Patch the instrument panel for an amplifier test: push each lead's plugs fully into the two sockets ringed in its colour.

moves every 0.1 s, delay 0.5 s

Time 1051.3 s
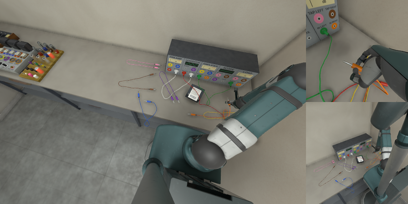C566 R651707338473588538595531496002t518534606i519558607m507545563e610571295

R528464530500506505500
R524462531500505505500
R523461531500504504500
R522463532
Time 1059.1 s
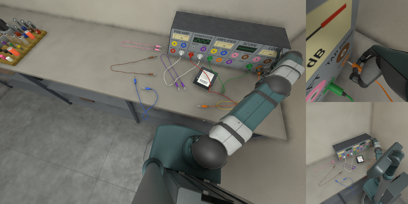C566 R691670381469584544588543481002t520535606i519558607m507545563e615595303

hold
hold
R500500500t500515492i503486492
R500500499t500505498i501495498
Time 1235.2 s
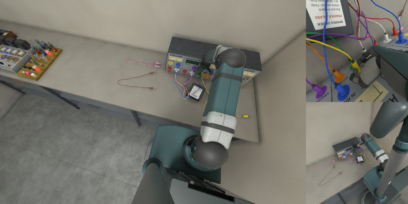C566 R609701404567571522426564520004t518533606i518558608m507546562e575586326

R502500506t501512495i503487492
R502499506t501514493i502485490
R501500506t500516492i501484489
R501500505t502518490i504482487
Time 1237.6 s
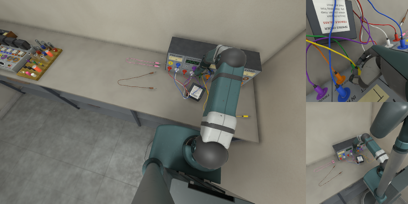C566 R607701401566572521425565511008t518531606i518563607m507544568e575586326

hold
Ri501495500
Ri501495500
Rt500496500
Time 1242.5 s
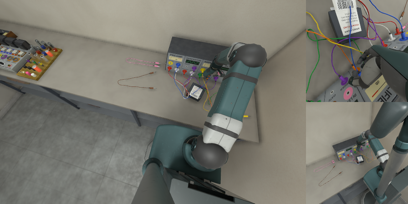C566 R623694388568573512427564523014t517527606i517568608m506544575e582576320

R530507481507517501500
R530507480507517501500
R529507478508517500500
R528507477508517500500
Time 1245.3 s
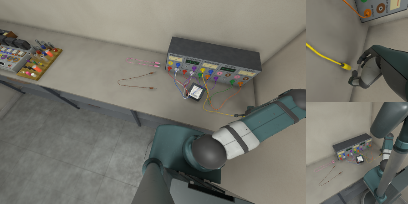C566 R692721315546585475548500588014t517527606i517568608m506544575e626593286

R498512500501501501500
R498513500
R499512500
R500509500
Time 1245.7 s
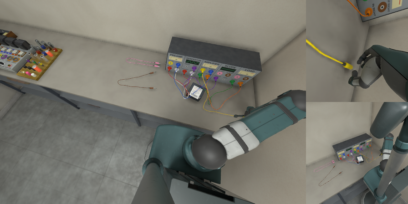C566 R692721315546585475548500588014t517527606i517568608m506544575e626593286

R499507500
R500503500
hold
R500500500
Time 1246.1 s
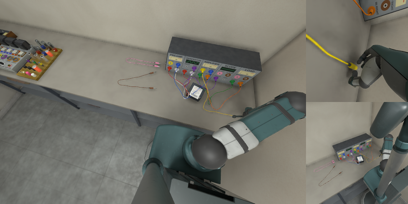C566 R692726315545586475549500587014t517527606i517568608m506544575e627598286

hold
Rt500505500i500495500
hold
Ri501495500
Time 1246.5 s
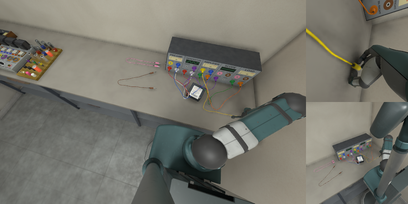C566 R692728315545586475549500587014t517527606i517568608m506544575e627599287

Ri501495500
Ri501495500
Rt500501500i500495500
R500501500t501499500i500499500
Rt501504497i501494496m500500498
Rt501511494i502489493m500500497
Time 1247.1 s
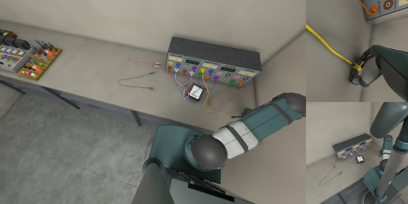C566 R692728315545586475549500587008t517531606i518563608m506544574e627599287

Rt502516492i503485491m500500497
Rt501510496i502490495m500500497
Rt500507498i501492497m500500497
Rt500506498i501493497m500500497
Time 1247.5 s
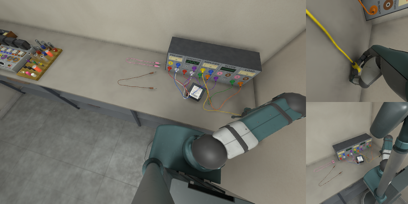C566 R692728315545586475549500587006t517531607i518560608m506544574e627599287

Rm500500497
Rt500508496i502491495m500500497
Rt500509495i502489494m500500497
Rt501511495i503488493m500500497
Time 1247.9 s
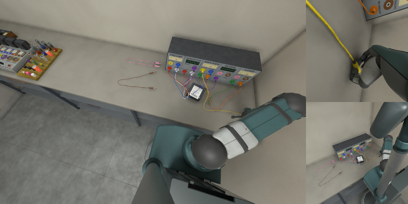C566 R692728315545586475549500587003t518533605i518559607m506544571e627600287

R501500500t501513493i503486491m500500497
R501495500t501512494i502487492m500501498
R500489500t501513494i500486491m500501498
R500481502499499500500t501512495i501487492
R498477504t501507497i501490495m500501498
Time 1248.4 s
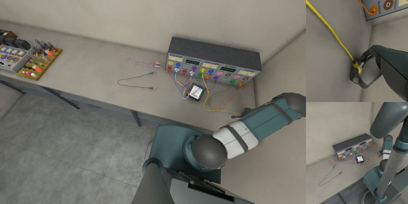C566 R692728315545586475549500587003t518534606i518559608m506544566e627600287

R491475510498496500500t501504499i498493496m500501499
R481475516497493501500
R471476523496491501500t502505498
R465476528495488501500m500500501
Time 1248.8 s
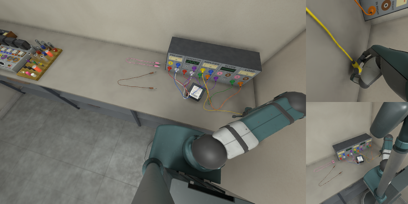C566 R692725316545586475549500587002t517535605i520558608m506545563e627597287

R461478532495487501500
R460479533494486502500t501507496i502491494
R459479533494486501500t501509495i502489493
R459478533495486501500t501510495i503488493
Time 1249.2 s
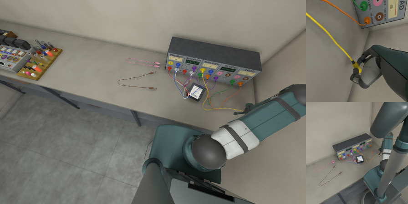C566 R686715321546585476542503591003t518534606i518559608m506546562e623588288

R458479533495485501500t501512494i503487492
R458480533494485501500t501514493i503485490
R457481533495485501500
R457482533495485500500t502516492i501483489
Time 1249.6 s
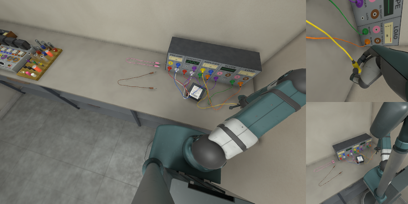C566 R671705334550584478524511597003t518534606i518559608m506546563e614576294

R455484532495484500500t502514494i503485491
R454487532495484500500t502515493i503484490
R452490531495484500500t502513494i503485491
R452493530495484500500t502512494i503486491
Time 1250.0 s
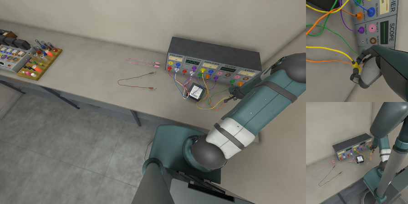C566 R653696347553583483502519598003t518534605i520558608m506546563e603567300

R451494530495484500500t502513494i502485491
R451495530495484499500t502515493i503484490
R450496529495483499500t502514493
R448498527495483499500i503484489
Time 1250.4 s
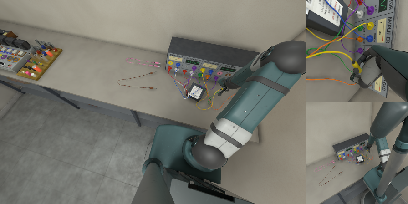C566 R632689362557581491477527593002t518535606i519558608m506546563e588560305

R448498525496484499500t501511495i503487492m500500499
R447498523496484499500t501509496i502489493
R446499521496484499500t501507497i502490494
R445500519496483498500t501506498i502491495
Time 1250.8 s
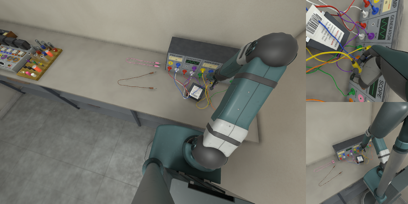C566 R613687374560580499456534583003t518534606i518558608m506546563e578559310

R445501517496483498500t501508497i502489494m500500501
R445501516496484498500i502490494
R445502515496484498500t501507497i502491494
R445502516496484498500t500508497i502490494
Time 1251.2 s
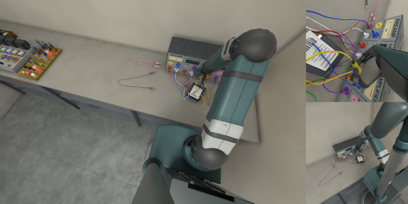C566 R594687383561579507440539570003t518534606i518558608m506546562e570559313

R445503518496485498500t501510496i503489493
R447504522496485498500t500508497i502490494
R453508528497487498500t501510496i502489493
R460513534497489498500t502511495i500487492
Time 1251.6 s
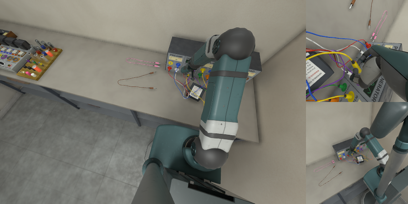C566 R571687391560578517427545551003t518534606i518558608m506545563e559561316

R469519537498493499500t502513494i501486491
R479522536500496500500t503514493i501484489
R490523528t503516492i501483488
R499521518501500500500
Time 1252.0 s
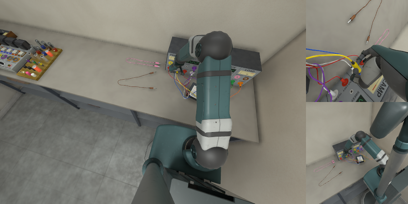C566 R550688400558577526419550530003t517534606i520558608m506546563e548566320

R501513509
hold
hold
R500499500
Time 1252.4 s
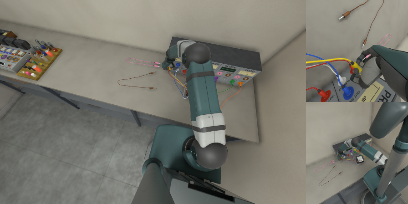C566 R538697414556577529417552522003t517534606i520557608m506546563e542582328

hold
hold
hold
hold
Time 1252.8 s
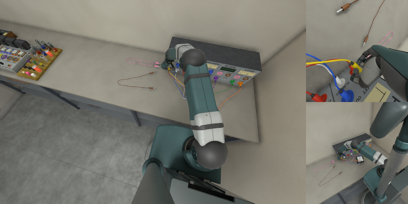C566 R538701418556577529417552522003t517534606i519557608m506546563e542590331

R501499501498505502500
R501499500496509503500
R500500500495511503500
R500500500495511503500
R500499500495511503500
R501499500495510502500
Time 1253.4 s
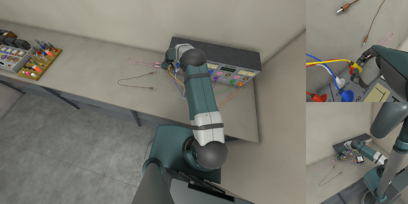C566 R538701418556577529417552522003t517534606i519557608m506546563e542590331

R501499500497506502500
R500500500499503501500
R500500500
hold
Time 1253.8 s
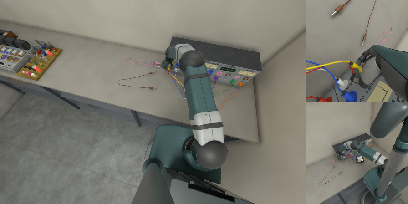C566 R538702417556581517419550530003t517534606i519557608m506546563e542593331

hold
hold
hold
hold
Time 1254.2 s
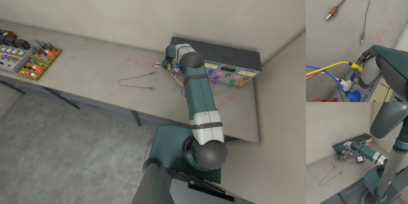C566 R538701417556583508421550535003t517534606i519557608m506546563e542595332

hold
hold
hold
hold
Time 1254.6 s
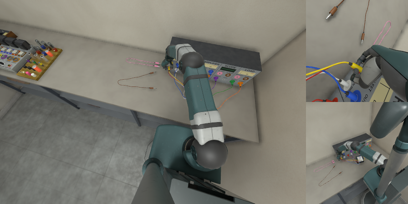C566 R539702417556583508421550535003t517534606i519557608m506546563e542595332

R501501501498503501500
R502502502496507501500
R503503503494509501500
R503504503495508501500
R503502507497505501500
R503500511
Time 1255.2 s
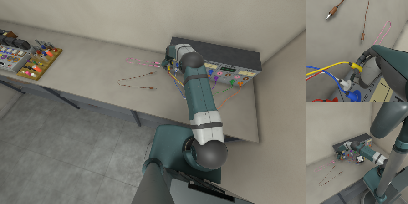C566 R539702417555583506421550536003t517534606i519557608m506546563e542596332

R502500510t505516492i503484490
R501500507
hold
R500499502t504518490i503486491
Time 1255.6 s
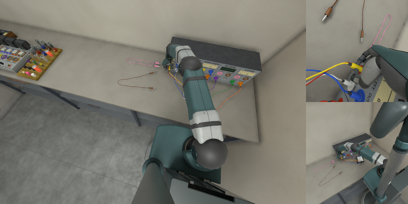C566 R540703418554584495424551540003t517534606i519557608m506546563e543602333

hold
hold
R497499496
R496499491
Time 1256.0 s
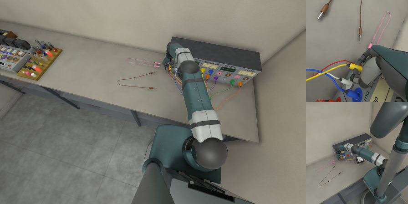C566 R541703421554584494425552541003t518533607i519556607m506546563e544610334

R497499492
hold
Rt502516491i502487492
Rt502512494i502491495m500500499
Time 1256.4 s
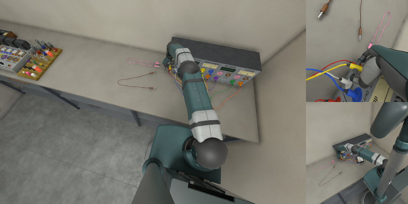C566 R541703420554584494425552541003t518533607i519556607m506546563e543608334

hold
Rt501508496i499493496
hold
hold
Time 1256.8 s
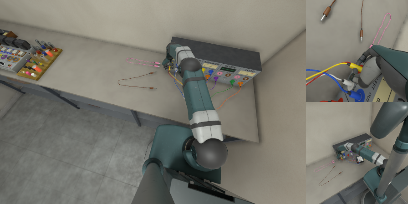C566 R540703418554584495425551541003t519533607i519556607m506546563e543605334

Rm500500501
hold
hold
hold
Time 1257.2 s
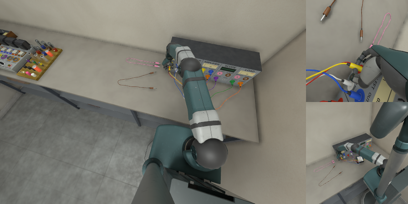C566 R540703418554584495425551541004t519533607i519557608m506546562e543605334

hold
hold
hold
hold
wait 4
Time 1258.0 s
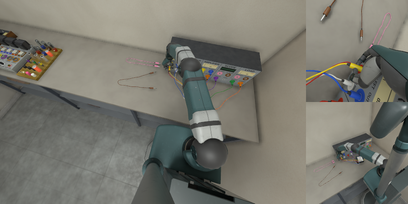C566 R540703418554584495425551541004t519533607i518557608m506546563e543605334

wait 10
R499496494
R499491488
R500487483t500508496
R502484480501499500500
R506479477t500509495
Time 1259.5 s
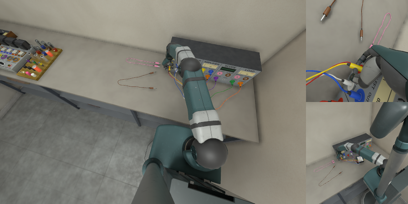C566 R540703418554584495425551541004t519533607i518557608m506546563e543605334

R512474475501500500500
R517470474501501500500t500511494i502490494
R521468475501502500500t501512494i503488493
R523467476501503500500t501514493i503487492
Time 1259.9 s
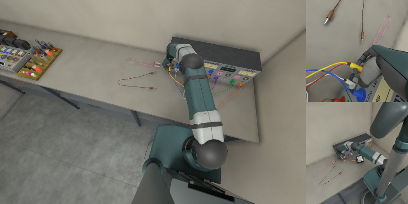C566 R540700414554584495424551541004t519533607i518557608m506546563e543596332

R524468477t501515492i501485491
R525468477501502499500t502517490i498485490
R526468477501503500500
R527469477501504500500
